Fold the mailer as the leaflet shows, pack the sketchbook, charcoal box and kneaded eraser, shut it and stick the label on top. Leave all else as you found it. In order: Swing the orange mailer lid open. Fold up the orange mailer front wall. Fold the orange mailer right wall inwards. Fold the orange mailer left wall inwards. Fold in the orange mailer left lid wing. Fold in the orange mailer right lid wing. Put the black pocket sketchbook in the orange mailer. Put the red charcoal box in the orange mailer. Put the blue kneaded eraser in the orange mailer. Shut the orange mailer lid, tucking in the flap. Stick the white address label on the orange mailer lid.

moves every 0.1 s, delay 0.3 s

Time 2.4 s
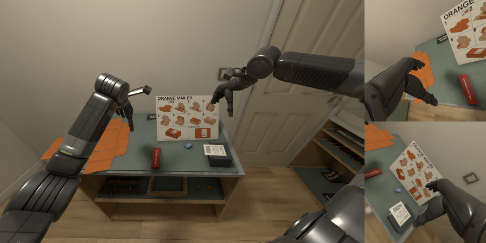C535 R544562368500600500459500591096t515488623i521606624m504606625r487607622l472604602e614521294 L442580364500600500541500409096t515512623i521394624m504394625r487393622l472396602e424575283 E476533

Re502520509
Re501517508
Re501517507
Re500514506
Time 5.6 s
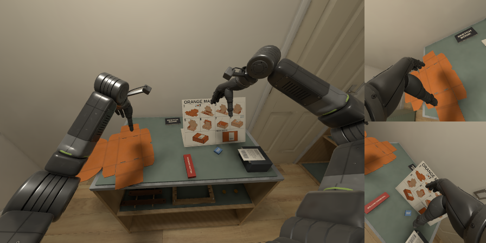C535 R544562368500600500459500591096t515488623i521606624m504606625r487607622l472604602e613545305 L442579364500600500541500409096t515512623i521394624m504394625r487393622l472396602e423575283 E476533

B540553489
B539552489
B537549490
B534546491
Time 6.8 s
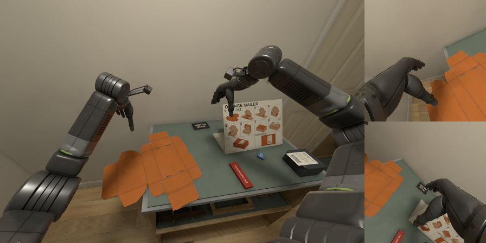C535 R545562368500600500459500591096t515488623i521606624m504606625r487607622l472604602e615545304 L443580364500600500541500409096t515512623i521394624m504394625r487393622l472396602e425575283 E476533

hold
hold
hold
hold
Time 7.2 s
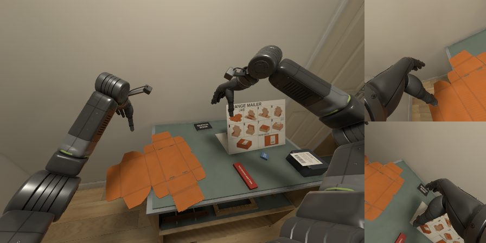C535 R545562368500600500459500591096t515488623i521606624m504606625r487607622l472604602e615545304 L443580364500600500541500409096t515512623i521394624m504394625r487393622l472396602e425575283 E476533

hold
hold
hold
hold
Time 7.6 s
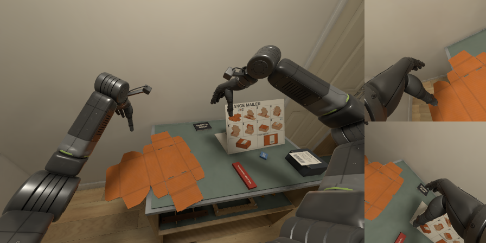C535 R544562368500600500459500591096t515488623i521606624m504606625r487607622l472604602e614545304 L442580364500600500541500409096t515512623i521394624m504394625r487393622l472396602e424575283 E476533

hold
E502500
E519504
E547509
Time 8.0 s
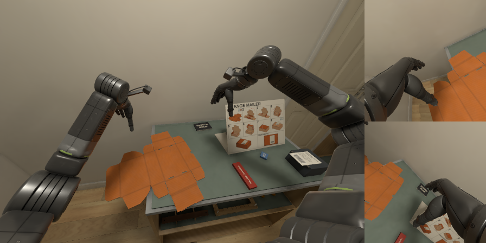C535 R545562368500600500459500591096t515488623i521606624m504606625r487607622l472604602e614545304 L442580364500600500541500409096t515512623i521394624m504394625r487393622l472396602e423575283 E476533

E575514
E586516
E574514
E546509
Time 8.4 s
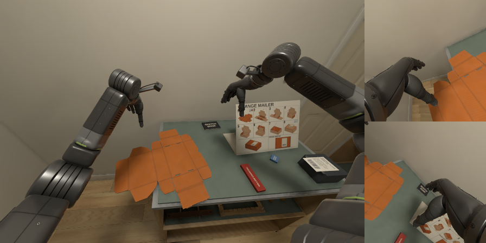C537 R566561359500600500474500597096t515488623i521606624m504606625r487607622l472604602e625544286 L465579372500600500526500403096t515512623i521394624m504394625r487393622l472396602e433574295 E485535

hold
hold
hold
hold
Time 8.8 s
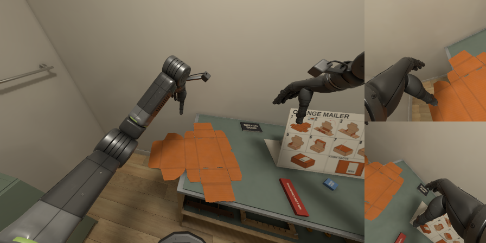C539 R596560340500600500498500600096t515488623i521606624m504606625r487607622l472604602e635543254 L501578377500600500502500400096t515512623i521394624m504394625r487393622l472396602e451573310 E499538

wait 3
R499499499
R500500499
R501501498500501499500
R502502497500501498500
R503503497500501498500
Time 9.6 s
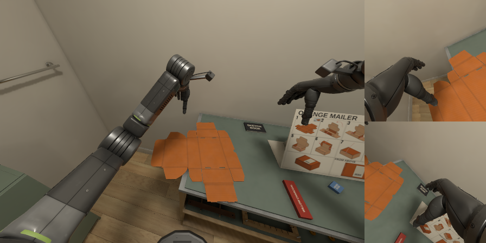C540 R598560339500600500499500600096t515488623i521606624m504606625r487607622l472604602e635543253 L503578377500600500500500400096t515512623i521394624m504394625r487393622l472396602e453573311 E500538

R504505497500502498500e501499494
R505507497500502497500e501497493
R506507496500502497500e501498493
R507508496500502497500e501500494
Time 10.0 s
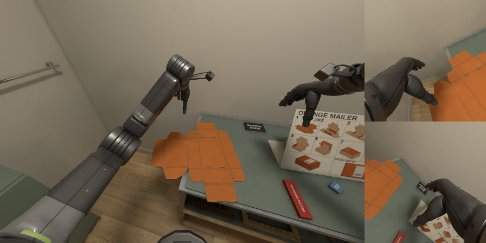C540 R600562338502600500502500600096t515488623i521606624m504606625r487607622l472604602e635543251 L503578377500600500500500400096t515512623i521394624m504394625r487393622l472396602e453573311 E500538

R508510495500503497500e502502491
R508511494499503497500e502501491
R508513494499503497500e502503491
R507514494500502497500e501502491
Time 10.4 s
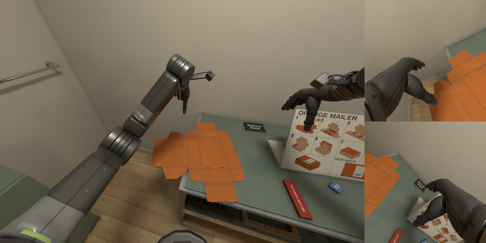C540 R604567337507600500505500600096t515488623i521606624m504606625r487607622l472604602e636543248 L503578377500600500500500400096t515512623i521394624m504394625r487393622l472396602e453573311 E500538

R507516493500502497500e502505490
R507517493499502498500e502506489
R506520492499502498500e501506490
R503520492e501508491
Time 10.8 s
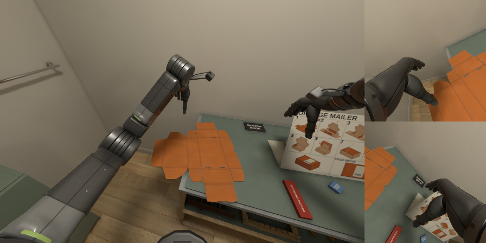C540 R608573334511599498509501600096t515488623i521606624m504606625r487607622l472604602e637544244 L503578377500600500500500400096t515512623i521394624m504394625r487393622l472396602e453573311 E500538

R501521491499501498500e501509491
R500523491e500510492
R497524492
R494525492499499500500
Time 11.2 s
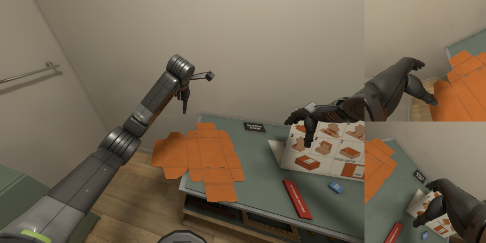C540 R610583331513599497511502599096t515488623i521606624m504606625r487607622l472604602e638547240 L503578377500600500500500400096t515512623i521394624m504394625r487393622l472396602e452573311 E500538

R491525492499498501500
R488525492499497501500e500513495
R484524493500497501500e500509497
R481524493499496502500e501503499
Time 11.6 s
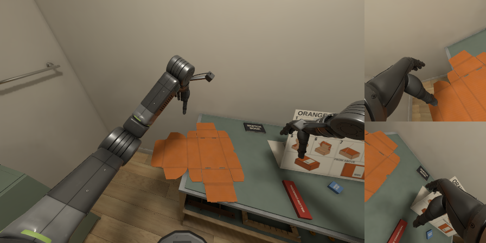C540 R608595328513599495510503599096t515488623i521606624m504606625r487607622l472604602e638552238 L503578378500600500500500400096t515512623i521394624m504394625r487393622l472396602e452574311 E500538

R478522493500495502500e499497502
R475522493500494502500e500492505
R473521494500494503500e498534503 Le501499499
R471519494500493503500e500502509
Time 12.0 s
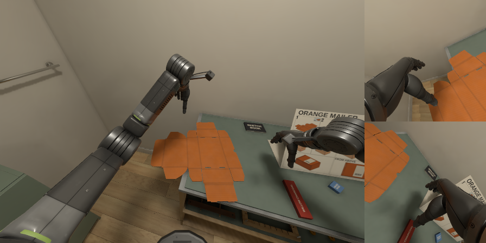C540 R601604326512599495505504600096t515488623i521606624m504606625r487607622l472604602e638553237 L503578377500600500500500400096t515512623i521394624m504394625r487393622l472396602e453573311 E500538

R465522492500492503500e497551505 Le501500500
R459523491500490504500e496554506 Le501499500
R463517492499491502500e494563505 Le501499500
R466512493499492501500e492575503 Le501499500
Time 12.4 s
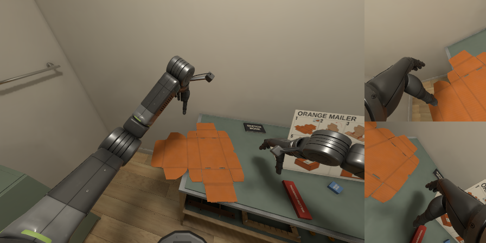C539 R589614323508600497494503600096t515488623i521606624m504606625r487607622l472604602e638552241 L503579378500600500500500400096t515512623i521394624m504394625r487393622l472396602e453574311 E500538

R466512493499493501500
R467510493498493500500
R470508491499492501500
R472507489500491502500
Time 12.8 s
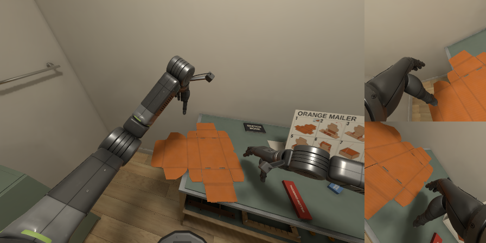C539 R574621320503600499480502598096t515488623i521606624m504606625r487607622l472604602e637551249 L503578378500600500500500400096t515512623i521394624m504394625r487393622l472396602e452574311 E500538

R474505489501492502500
R476504489501492501500
R479504490501493501500
R481503490500493501500
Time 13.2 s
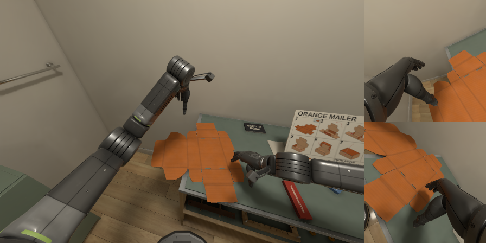C540 R562625316502600499468502595096t515488623i521606624m504606625r487607622l472604602e634547258 L503579378500600500500500400096t515512623i521394624m504394625r487393622l472396602e453574311 E500538

R483502490500494501500
R485502491500495501500
R487502492500495500500
R489501493500496500500
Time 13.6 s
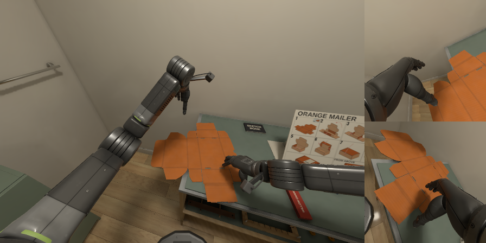C540 R554626312501600500459501591096t515488623i521606624m504606625r487607622l472604602e632545264 L503579378500600500500500400096t515512623i521394624m504394625r487393622l472396602e453574311 E500538

R491500494500497500500
R493500495501497500500
R495500496
R497499497500499500500
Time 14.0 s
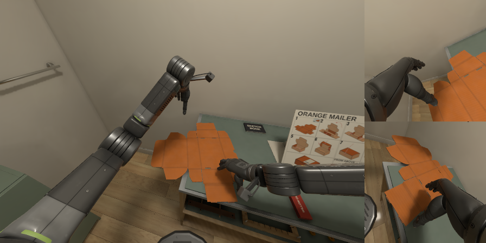C540 R550627309500600499453501588096t515488623i521606624m504606625r487607622l472604602e629544269 L503579378500600500500500400096t515512623i521394624m504394625r487393622l472396602e453574311 E500538

hold
hold
hold
hold
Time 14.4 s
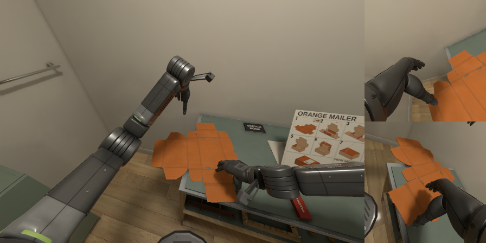C540 R548628308500600500451500587096t515488623i521606624m504606625r487607622l472604602e629543270 L503579378500600500500500400096t515512623i521394624m504394625r487393622l472396602e453574311 E500538

hold
R498498498
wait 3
R498515499e491493515 L497509486505505496500t500496501i500504501m500504500r500505500l500503502e478519496
R498528498e481488530 L495519472510510492500m500505500e455535490
R498520499e485491522 L492525466512512491500t500496501i500505501m500505500r500505500l500503502e447537485
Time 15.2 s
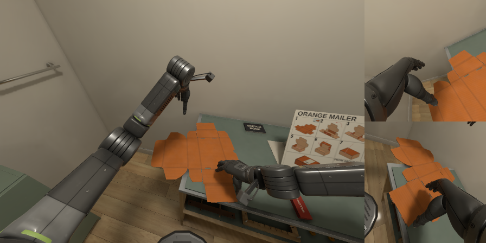C540 R548627308500600500451500587096t515488623i521606624m504606625r487607622l472604602e629543270 L503579378500600500500500400096t515512623i521394624m504394625r487393622l472396602e453574311 E500538

Re495496507 L493525464512513491500t500494500i500506500m500505500r500505500l500504502e450535479
L495525464511513491500t500494500m500505500r500505500e458538473
L496525464511512491500t500495500i500504500m500505500r500505500l500503501e463539468
L496525466511512491500t500495500i500505500m500505500r500505500
